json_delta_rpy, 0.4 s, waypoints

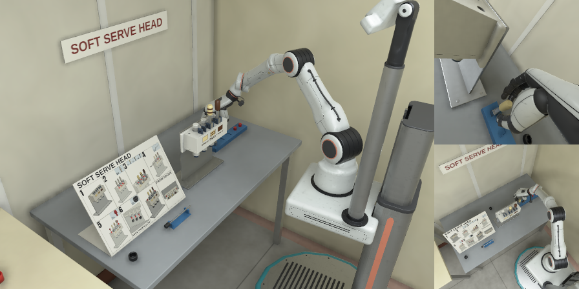R 716 -220 104, 0 0 -100, 86 50 0, 40, tips 21 35 177, 34 97 178, 8 97 178, -14 57 94, -31 56 85. Base. Camera -150 1302 1128, 41 -74 -53, -87 -50 1

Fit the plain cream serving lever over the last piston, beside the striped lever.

{"arm": {"position": {"x": -0.2, "y": -0.9, "z": -2.1}, "rotation": {"roll": -0.1, "pitch": -0.2, "yaw": 0.0}, "thumb": {"thumb_x": 0.2, "thumb_y": -0.1, "thumb_z": 0.0}, "index": {"index_x": -0.1, "index_y": -1.1, "index_z": 0.0}, "middle": {"middle_x": -0.1, "middle_y": -0.1, "middle_z": 0.0}, "ring": {"ring_x": 0.0, "ring_y": 0.1, "ring_z": 0.2}, "little": {"little_x": 0.7, "little_y": 0.1, "little_z": -0.7}}, "base": {"forward": 0.1, "left": 0.0, "turn_left": 0.0}}
